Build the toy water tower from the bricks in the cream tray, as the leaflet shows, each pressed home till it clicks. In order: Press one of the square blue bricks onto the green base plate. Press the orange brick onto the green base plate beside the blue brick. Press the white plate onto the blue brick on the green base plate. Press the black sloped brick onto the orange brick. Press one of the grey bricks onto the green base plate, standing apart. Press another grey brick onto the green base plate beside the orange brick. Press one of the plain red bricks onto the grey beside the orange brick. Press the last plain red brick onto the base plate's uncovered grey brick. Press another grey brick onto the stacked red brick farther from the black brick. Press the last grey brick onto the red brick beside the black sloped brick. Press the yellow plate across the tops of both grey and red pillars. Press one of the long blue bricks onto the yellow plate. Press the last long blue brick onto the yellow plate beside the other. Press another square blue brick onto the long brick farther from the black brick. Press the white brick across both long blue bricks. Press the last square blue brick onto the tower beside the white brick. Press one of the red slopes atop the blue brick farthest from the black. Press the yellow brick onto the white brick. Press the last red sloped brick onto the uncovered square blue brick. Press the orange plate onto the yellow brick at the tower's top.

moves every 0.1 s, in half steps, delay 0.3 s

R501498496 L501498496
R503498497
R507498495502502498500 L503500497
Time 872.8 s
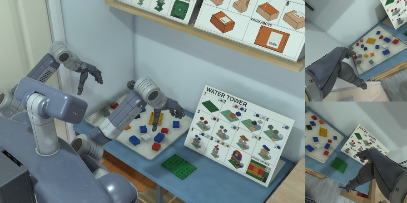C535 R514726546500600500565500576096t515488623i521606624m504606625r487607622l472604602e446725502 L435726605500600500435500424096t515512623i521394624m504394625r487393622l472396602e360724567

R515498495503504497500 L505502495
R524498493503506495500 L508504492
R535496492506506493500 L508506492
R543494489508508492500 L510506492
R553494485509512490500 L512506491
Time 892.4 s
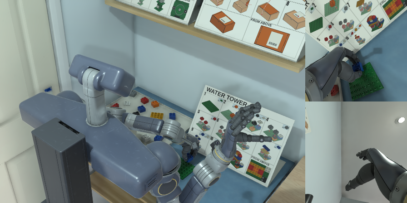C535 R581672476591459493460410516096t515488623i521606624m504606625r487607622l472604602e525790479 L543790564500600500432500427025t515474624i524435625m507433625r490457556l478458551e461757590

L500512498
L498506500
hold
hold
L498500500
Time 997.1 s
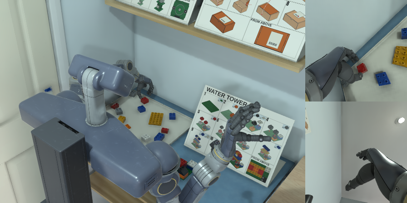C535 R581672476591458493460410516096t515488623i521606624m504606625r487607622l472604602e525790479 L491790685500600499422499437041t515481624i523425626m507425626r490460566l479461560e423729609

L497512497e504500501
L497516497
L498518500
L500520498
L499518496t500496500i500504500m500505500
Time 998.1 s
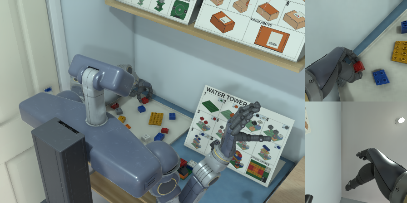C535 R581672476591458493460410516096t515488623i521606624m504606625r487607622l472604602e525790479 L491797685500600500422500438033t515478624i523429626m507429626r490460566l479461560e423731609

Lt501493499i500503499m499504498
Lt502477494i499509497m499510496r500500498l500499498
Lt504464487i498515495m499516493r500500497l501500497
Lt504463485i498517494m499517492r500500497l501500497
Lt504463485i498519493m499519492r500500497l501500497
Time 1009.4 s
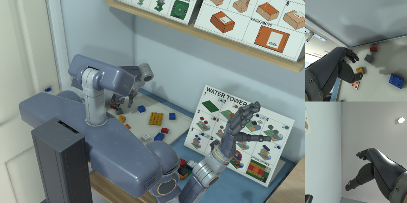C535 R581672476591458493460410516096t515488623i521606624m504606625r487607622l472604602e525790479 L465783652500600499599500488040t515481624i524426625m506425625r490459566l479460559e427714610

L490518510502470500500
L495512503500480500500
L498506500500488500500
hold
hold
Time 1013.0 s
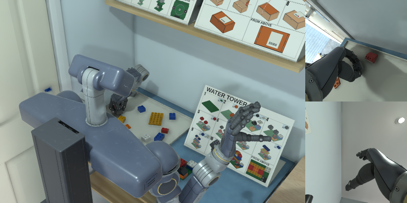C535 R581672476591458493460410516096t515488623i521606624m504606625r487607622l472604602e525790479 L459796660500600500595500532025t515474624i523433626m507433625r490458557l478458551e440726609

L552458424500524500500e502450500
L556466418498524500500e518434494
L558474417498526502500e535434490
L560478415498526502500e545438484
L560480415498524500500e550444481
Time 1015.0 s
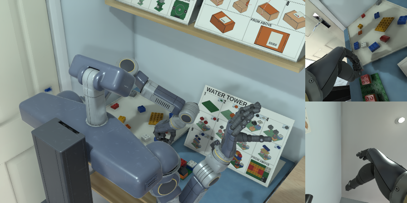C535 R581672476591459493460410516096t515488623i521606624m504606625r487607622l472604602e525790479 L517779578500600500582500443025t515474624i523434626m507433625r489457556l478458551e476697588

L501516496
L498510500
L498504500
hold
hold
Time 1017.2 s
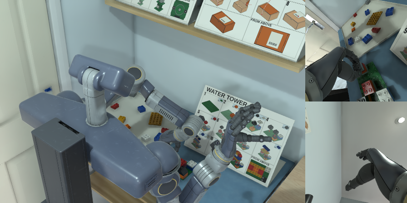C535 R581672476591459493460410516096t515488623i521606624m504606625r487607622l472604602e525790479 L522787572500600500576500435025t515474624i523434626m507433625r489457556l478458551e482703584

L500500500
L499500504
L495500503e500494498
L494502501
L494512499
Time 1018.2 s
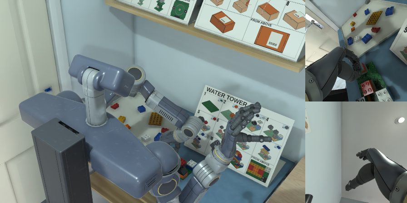C535 R581672476591459493460410516096t515488623i521606624m504606625r487607622l472604602e525790479 L522788572500600501576500435025t515474624i523434626m507433625r489457556l478458551e482703584

L498516498
L498518498
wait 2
L497508497
L497500497t503472490i499516495m499514495
L497498497t501490498i500505499m500505499
Lt500501500i500499500m500499500
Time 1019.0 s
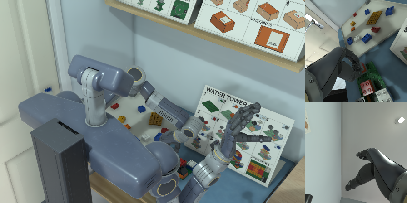C535 R581672476591459493460410516096t515488623i521606624m504606625r487607622l472604602e525790479 L522788572500600501576501435025t515474624i523434626m507433625r489457556l478458551e482704584

L498500498t500502500i499498500m500498500
Lt500502500i499497500m500497500
L498500500t500503500i499496500m500496500
Lt500505500i500495500m500495500r500500503l501501504
Lt500503500i501497500m500498500r500501504l500501503
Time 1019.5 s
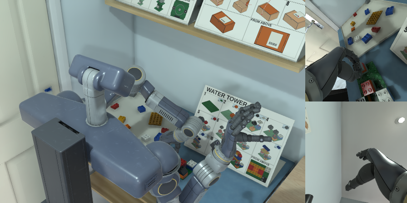C535 R581672476591459493460410516096t515488623i521606624m504606625r487607622l472604602e525790479 L522788572500600500576500435029t515476624i524432626m507431625r489457556l478458551e482704584

Lt500501500r500502507l501502505
Lr500501504l500500503
Lt500499500r500499503l500500503
Li500501500r500500502l500500502
Lr500500502
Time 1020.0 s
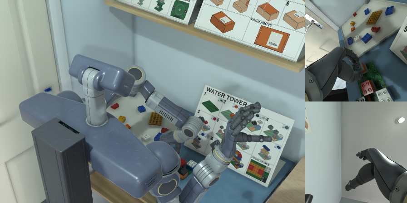C535 R581672476591459493460410516096t515488623i521606624m504606625r487607622l472604602e525790479 L522788572500600500576500435038t515480624i524427626m507427625r490459560l478460554e482704584

Ll501500501
Lr500500501l501500501
L496498499r500501501
L498490500
L498482500r500501501l500501501
L498472500
L498468500
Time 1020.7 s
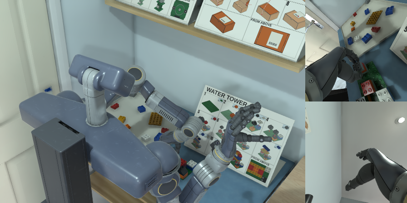C535 R581672476591459493460410516096t515488623i521606624m504606625r487607622l472604602e525790479 L522788572500600500576500435037t515479624i524428626m507427625r490459565l479460559e482704584

L496474501
L496484501e498488498
L498492500
hold
hold
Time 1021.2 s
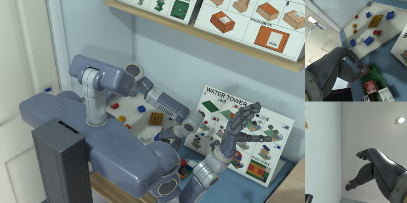C535 R581672476591459493460410516096t515488623i521606624m504606625r487607622l472604602e525790479 L522781572500600500576500435037t515479624i524428626m507427625r490460566l478461559e480700585

hold
Lt505498500i500496500m500499500
Lt529484498i501482500m500488502r500500505l501500501
Lt548463485i502454490m500468503r499490535l500500514
Lt546445468i502444479m498436488r494448553l492477541
Lt518439457i501456477m498438477r493404529l482436537
Lt494452464i501475481m498459476r495413499l478420508
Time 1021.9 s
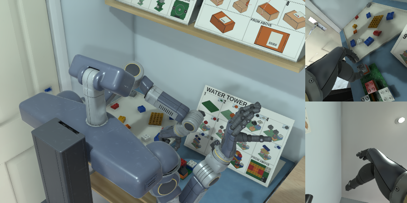C535 R581672476591459493460410516096t515488623i521606624m504606625r487607622l472604602e525790479 L522781572500600500576500435038t525476625i524421626m507424626r490460567l479461560e480699584

Lt486473479i501489489r498453482l487442484
Lt492491493i499499499m499496497l498478485
Lt497506506i493522518m499517512r500504503l501496496
Lt494522513i490556530m499570519r502545516l503520513
Lt483535512i493581521m501599486r505587496l511561511
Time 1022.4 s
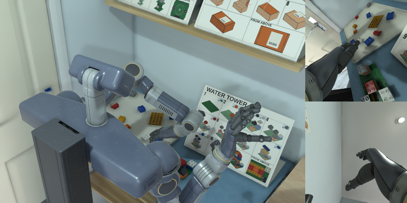C535 R581672476591459493460410516096t515488623i521606624m504606625r487607622l472604602e525790479 L522781572500600500576500435030t562400576i527359599m505350605r483364606l458384592e480699584

Lt471543501i498566507m503580458r506584459l517577481
Lt473535494i500535498m502535458r505547451l514554458
Li500510498
Lm500502493
Lt497503498i500504499m500500495r500500494l501500496
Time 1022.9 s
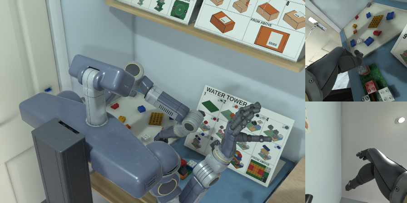C535 R581672476591459493460410516096t515488623i521606624m504606625r487607622l472604602e525790479 L522781572500600500576500435000t541432588i517438628m505449598r488449600l469443597e480699584

L497492503t498502499i500504499
L494480509502502500500t498502499
L486472526503506503500t498501499i501503499m500500499
L478470550505508505500
L469472573505512507500i500501500e464472523
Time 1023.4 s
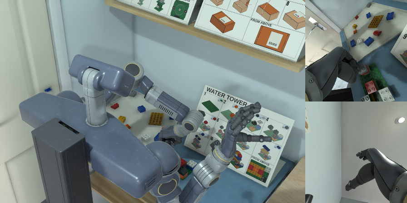C535 R581672476591459493460410516096t515488623i521606624m504606625r487607622l472604602e525790479 L522780572500600500576500435000t523454581i517449625m506456575r490460567l478461560e480699584

L464476586506514508500e458470523
L462482594508516508500e458476523
L462488596510516509500e458480523
L460492595511516507500e458482521
L460494594511516507500e456490523
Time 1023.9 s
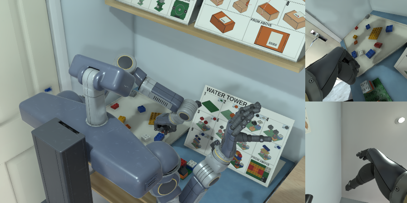C535 R581672476591459493460410516096t515488623i521606624m504606625r487607622l472604602e525790479 L516773588495600505569507428000t521455581i517452625m506456574r490460566l478461560e472692589

L460496594511516507500e452506530
L460498595511516507500e452514532
L460502595511516507500e450518532
L460502594513516507500e451518528
L460504594513516505500e447522527
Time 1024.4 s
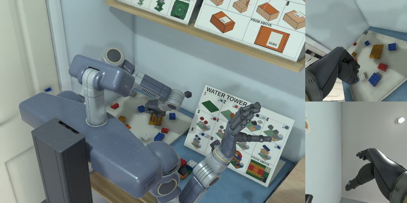C535 R581672476591459493460410516096t515488623i521606624m504606625r487607622l472604602e525790479 L505771615489598515556519420000t521456580i517453624m506456574r490460566l478461560e459689596

L462504594513516505500e448520523
L462508594511516505500e443530524
L460510594513518505500
L460512594514518503500
L460512594514516503500e454532514
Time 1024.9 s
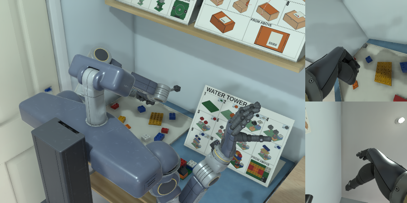C535 R581672476591459493460410516096t515488623i521606624m504606625r487607622l472604602e525790479 L494772642486595527542531415000t521456580i517453624m506456574r490460566l478461560e444693604

L460514594514516503500e456534513
L462518594512516501500e459540511
L463520592512516501500e459544509
L461524592514516501500e461554508
L464528586514516501500e470556505
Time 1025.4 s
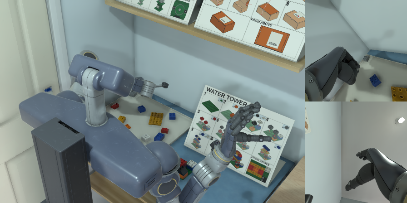C535 R581672476591458493460410516096t515488623i521606624m504606625r487607622l472604602e525790479 L483775669487591540526542413000t521456580i517453624m506456574r490460566l478461560e431701608

L468534577514516501500e477558503
L474536560513516499500e482560500
L483534537511512498500e488554499
L492526519506508499500
L499516506504506499500
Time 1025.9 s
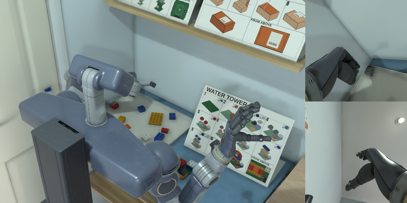C535 R581671476591458493460410516096t515488623i521606624m504606625r487607622l472604602e525790479 L473782695491585552512552416000t521456580i517453624m506456574r490460566l478461560e421715610

L500508500
hold
hold
hold
hold
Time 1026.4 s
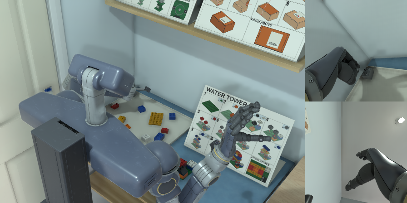C535 R581672476591458493460410516096t515488623i521606624m504606625r487607622l472604602e525790479 L471789701496582557505557418000t521456580i517453624m506456574r490460566l478461560e419723610

hold
L501496496
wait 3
L505504497
L511510496
L513514497
L511516496
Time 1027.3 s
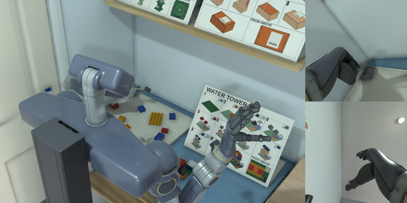C535 R581672476591458493460410516096t515488623i521606624m504606625r487607622l472604602e525790479 L471789701496582557506557418000t521456580i517453624m506456574r490460566l478461560e419723610

L507516497
L502514498
L498510498
L499508494
L499502485
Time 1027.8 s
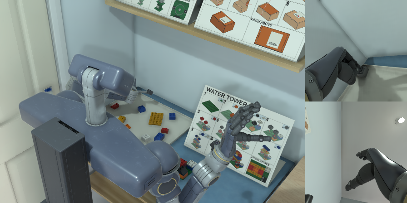C535 R581672476591459493460410516096t515488623i521606624m504606625r487607622l472604602e525790479 L474793700496582557506557418000t521456580i517453624m506456574r490460566l478461560e422726610

L498498471e495492503
Re502500500 L499496461
L498498456
L498498454
L498500456
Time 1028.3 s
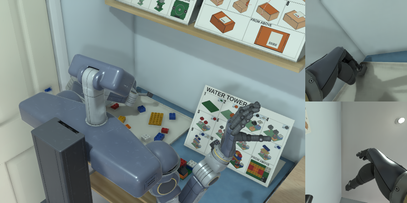C535 R581672476591458493460410516096t515488623i521606624m504606625r487607622l472604602e525790479 L474795697496582557506557418000t521456580i517453624m506456574r490460566l478461560e422727610

L499498467
L501498480
L500496492
L498492500
L498486500
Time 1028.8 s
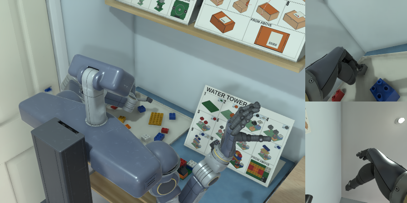C535 R581672476591458493460410516096t515488623i521606624m504606625r487607622l472604602e525790479 L474795686496582557506557418000t521456580i517453624m506456574r490460566l478461560e417725609

L499482496
hold
hold
L500498498
hold
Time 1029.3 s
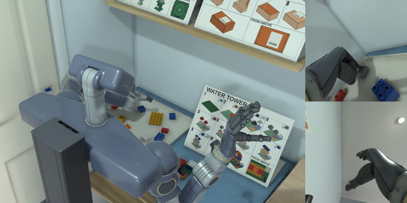C535 R581672476591458493460410516096t515488623i521606624m504606625r487607622l472604602e525790479 L474793685496582557506557418000t521456580i517453624m506456574r490460566l478461560e416723609

hold
L498488498
L498480498e503486503
Re500500502 L500480498
L500484498
hold
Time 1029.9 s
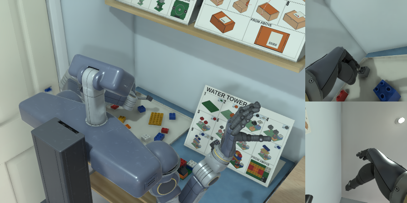C535 R581672476591458493460410516096t515488623i521606624m504606625r487607622l472604602e525790479 L474791685496582557506557418000t521456580i517453624m506456574r490460566l478461560e415723609

L498498498
hold
hold
Lt500500502i500496501m500500501
Lt499501515i498482504m500499511
Lt497518537i499463504m499488532
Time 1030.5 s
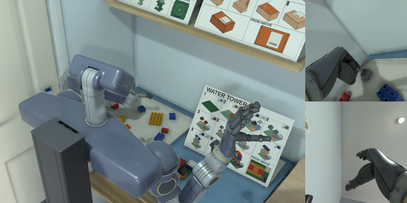C535 R581672476591458493460410516096t515488623i521606624m504606625r487607622l472604602e525790479 L474788685496582557506557418000t521456580i517453624m506456574r490460566l478461560e415720609

Lt495546540i502451500m499459546
Lt495551525i506463497m501446537l501500500
Lt497538506i506476496m501454517
Lt499517498i505487496m501473502
hold
hold
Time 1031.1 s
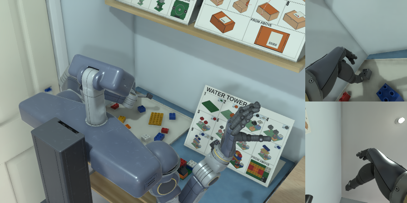C535 R581672476591458493460410516096t515488623i521606624m504606625r487607622l472604602e525790479 L474788685496582557506557418066t516495625i519408628m505420623r490460566l478461560e415720609

Lt500501500
Lt500501500
hold
Lt500491502i500501500m500504500
L498496498498502500500t500488502i500509500m500512500
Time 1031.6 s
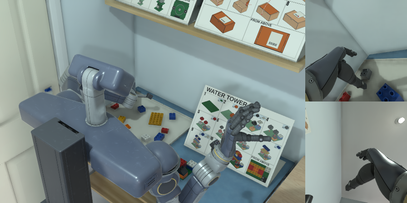C535 R581672476591458493460410516096t515488623i521606624m504606625r487607622l472604602e525790479 L474788685496582557506557418096t515512623i524399626m506394625r490460566l479461560e415720609

L498494498496504499500t500489501m500512500
L500492500492510498500t500490500i500506499m500512500
L500490502488514499500t500491499i500507499m500512500
L499488504484514500500t500490500i500509500m500512500
L502490502484516500500t500489500i500510500m500512500
L502492502484518500500t500489500i500511500m500510500
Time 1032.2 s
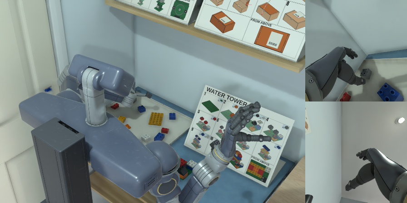C535 R581672476591458493460410516096t515488623i521606624m504606625r487607622l472604602e525790479 L474788685498584554503554416076t515499625i523408626m506407625r490460566l479461560e413718609

L503498503483518502500i500505500m500505500
L501502504483516502500t500498500i500505500m500503500
L502506502483516502500t500500499m500502500
L500506502483516502500t500491499i500507499m500506499r500500498l500499498
L500506500483516504500t500497499i500502499m500502499r501500500l500500499e502490498
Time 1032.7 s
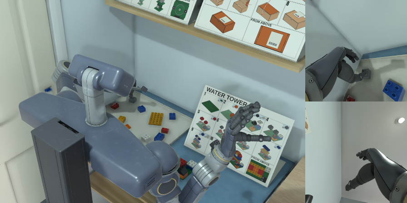C535 R581671476591458493460410516096t515488623i521606624m504606625r487607622l472604602e525790479 L475787686505592540488540409044t515483625i523423626m506424625r490460566l479461560e409712608

L500502502485516505500t500501501i500499500m500499500e500500500
L500502502485516505500t500504501r500500501l501500501e500504500
L500502500485518505500e500512502
L500502500484518507500e496524501
L498502500484516507500
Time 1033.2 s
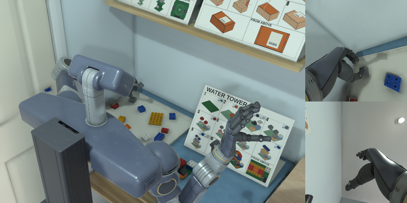C535 R581672476591458493460410516096t515488623i521606624m504606625r487607622l472604602e525790479 L475789687506597523473524407037t515479624i523427625m506427625r490460566l478461559e409708608

L500502498484516507500
L502500498486516507500
L502500498488514506500
L500500498493510505500
L500500498495506503500
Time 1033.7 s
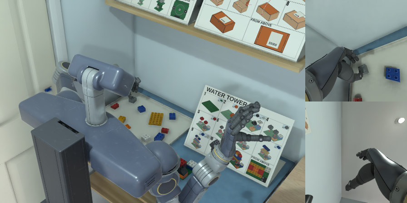C535 R581671476591458493460410516096t515488623i521606624m504606625r487607622l472604602e525790479 L475790687503600507458508410040t515481625i523426626m506426625r490460566l479461560e409714608

hold
hold
hold
L499504496500502500500
L499512496
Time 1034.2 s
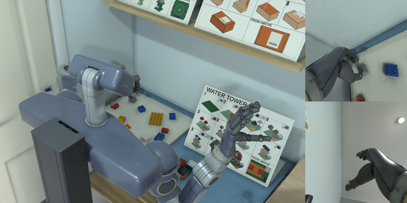C535 R581672476591458493460410516096t515488623i521606624m504606625r487607622l472604602e525790479 L475790687500600500451500413040t515481625i523426626m506426625r490460566l479461560e411718609

L498518498
L500522498
L500522498
L499518496t500494500i500505500m500504500
L499512496t500493500i500506500m500505500
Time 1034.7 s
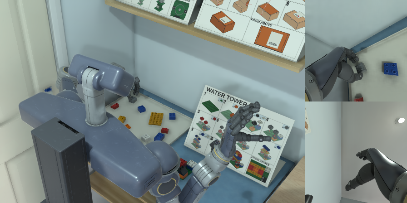C535 R581671476591458493460410516096t515488623i521606624m504606625r487607622l472604602e525790479 L475794687500600500450500413040t515481625i523426626m506426625r490460566l479461560e411719609

L498506498i500506500m500505500
Lt500495500i500506500m500505500
Lt500500499i500501500m500505500
Lt500493498i500504499m500502499
Lt502478494i499510497m500508497r500500497l500500498
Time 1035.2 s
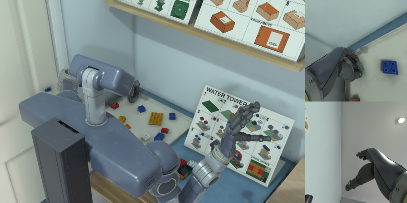C535 R581671476591458493460410516096t515488623i521606624m504606625r487607622l472604602e525790479 L475798687500600500450500414029t515476625i523431626m506431625r490460566l479461560e412723609

Lt503465487i498517495m500514494
Lt504463485i498519494m499517493r500500497l501500497
Lt504463484i497520493m499518492r500500497
Li497520493r500500497l501499497
L500496498r500500497
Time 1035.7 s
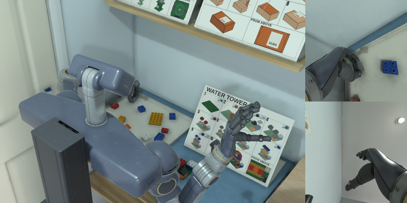C535 R581672476591458493460410516096t515488623i521606624m504606625r487607622l472604602e525790479 L475798687500600500450500414025t515473624i524433626m507432625r490460564l479461558e412723609

L501486494r500500497l500500498e502482500
L506470485500502500500r500499497l500500498e496472501
L516456467
L525452444500502500500
L534454424t505464485r500499498l500499498
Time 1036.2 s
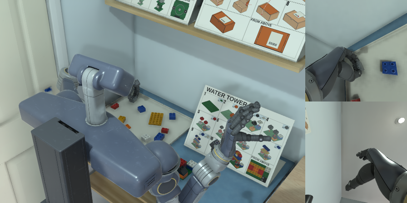C535 R581671476591458493460410516096t515488623i521606624m504606625r487607622l472604602e525790479 L475796686500600500450500414025t515473624i523433626m506432625r490460559l479460554e412721609

L538460412500504500500e496432491
L542468407e498448491
L543474403500504502500r499499499l500499499e491490496
L545476403e490504498
L544478405498502500500e498508502
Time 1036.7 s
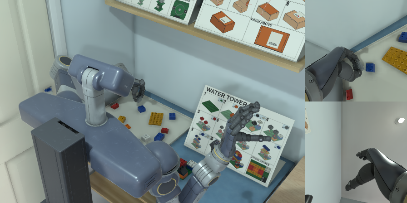C535 R581671476591458493460410516096t515488623i521606624m504606625r487607622l472604602e525790479 L484785668500600500447500415025t515473624i523433626m506432625r490459556l479459551e408706607

L545480403498504500500e505508503
L545484403500504500500e520496504
L545486403500504500500e532488505
L545486403e539490507
L545490402498504500500e543494508
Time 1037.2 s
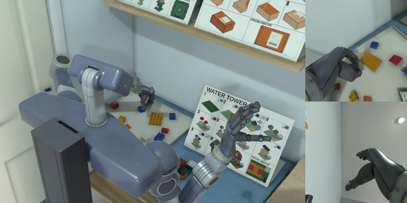C535 R581672476591458493460410516096t515488623i521606624m504606625r487607622l472604602e525790479 L496779642500600500445500417025t515473624i523433626m506432625r490458556l478458551e406704606

L545492402e552494508
L545492403500504500500e562494506
L545494403500504500500e567496505
L543496403500504500500e573502502
L543498401500504502500e582506498
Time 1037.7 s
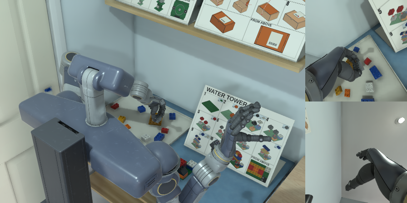C535 R581672476591458493460410516096t515488623i521606624m504606625r487607622l472604602e525790479 L509776615500600500442500418025t515473624i523433626m506432625r490458556l478458551e417701608

L545502403500504502500e588508493
L545504403498504500500e589508486
L543506403e593512478
L542510405500504500500e595518472
L538514414e587520469
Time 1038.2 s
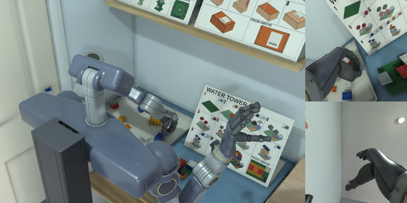C535 R581672476591459493460410516096t515488623i521606624m504606625r487607622l472604602e525790479 L521776588500600500439500421025t515473624i523433626m506432625r490458556l478458551e439702608

L531518427500504500500e570520471
L523522444e555520474
L515522460
L507522477
L502520490
